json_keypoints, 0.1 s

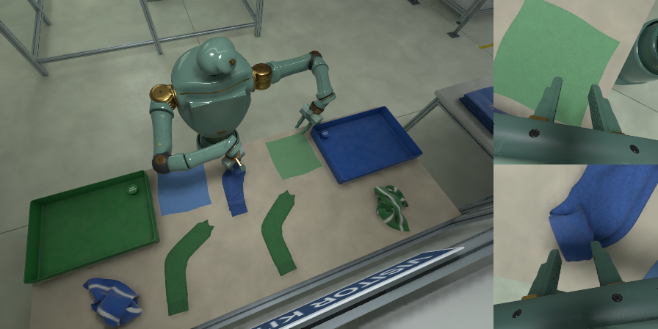R 418 -5 80, -5 8 -100, 43 -90 -9, 40. L 363 375 155, 11 -42 -90, -97 -25 0, 36. Base. Camera 910 -161 1094, -42 19 -89, 34 94 4
{"right": {"points": [423.6, -15.1, 199.5, 404.8, 21.6, 82.8, 431.0, -32.3, 77.2]}, "left": {"points": [349.4, 425.4, 263.3, 335.8, 367.9, 155.2, 389.7, 382.0, 155.3]}, "base": [0.0, 0.0, 0.000]}

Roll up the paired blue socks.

{"right": {"points": [409.3, 13.6, 193.8, 398.1, 35.2, 72.5, 424.3, -18.9, 75.4]}, "left": {"points": [349.4, 425.8, 263.3, 335.9, 368.2, 155.2, 389.7, 382.4, 155.3]}}
